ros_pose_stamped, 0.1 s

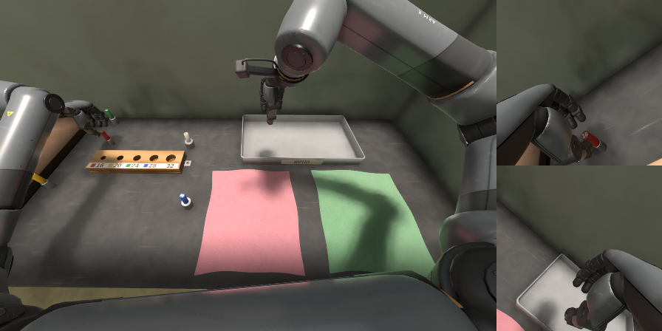R 498 -88 1012, 0 0 -100, 100 0 0, 34, tips 17 21 124, 26 72 125, 6 72 125, -15 73 121. L 634 480 882, 8 0 -100, -100 1 -8, 30, tips 17 -24 123, 26 -71 125, 6 -70 124, -14 -68 121. Base. Camera 125 -6 1283, 60 -5 -80, -8 -100 0
right_pose: {position: {x: 0.4977, y: -0.0883, z: 1.0118}, orientation: {x: -0.707, y: -0.707, z: 0.000, w: 0.000}}
right_gripper: {position: 0.0341}
right_thumb: {thumb_x: 0.0169, thumb_y: 0.0215, thumb_z: 0.1237}
right_index: {index_x: 0.0258, index_y: 0.0718, index_z: 0.1246}
right_middle: {middle_x: 0.0056, middle_y: 0.0723, middle_z: 0.1246}
right_ring: {ring_x: -0.0149, ring_y: 0.0726, ring_z: 0.1212}
left_pose: {position: {x: 0.6336, y: 0.4798, z: 0.8818}, orientation: {x: -0.704, y: 0.709, z: -0.028, w: 0.026}}
left_gripper: {position: 0.0303}
left_thumb: {thumb_x: 0.0170, thumb_y: -0.0237, thumb_z: 0.1231}
left_index: {index_x: 0.0257, index_y: -0.0711, index_z: 0.1249}
left_middle: {middle_x: 0.0056, middle_y: -0.0699, middle_z: 0.1241}
left_ring: {ring_x: -0.0144, ring_y: -0.0678, ring_z: 0.1211}
base: {forward: 0.0000, left: 0.0000, turn_left: 0.000}

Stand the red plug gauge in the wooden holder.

right_pose: {position: {x: 0.4974, y: -0.0883, z: 1.0119}, orientation: {x: -0.707, y: -0.707, z: 0.000, w: 0.000}}
right_gripper: {position: 0.0338}
right_thumb: {thumb_x: 0.0170, thumb_y: 0.0212, thumb_z: 0.1237}
right_index: {index_x: 0.0257, index_y: 0.0716, index_z: 0.1243}
right_middle: {middle_x: 0.0056, middle_y: 0.0722, middle_z: 0.1246}
right_ring: {ring_x: -0.0151, ring_y: 0.0725, ring_z: 0.1212}
left_pose: {position: {x: 0.6348, y: 0.4798, z: 0.8605}, orientation: {x: -0.704, y: 0.709, z: -0.029, w: 0.027}}
left_gripper: {position: 0.0234}
left_thumb: {thumb_x: 0.0170, thumb_y: -0.0268, thumb_z: 0.1241}
left_index: {index_x: 0.0247, index_y: -0.0651, index_z: 0.1248}
left_middle: {middle_x: 0.0056, middle_y: -0.0661, middle_z: 0.1244}
left_ring: {ring_x: -0.0144, ring_y: -0.0628, ring_z: 0.1211}
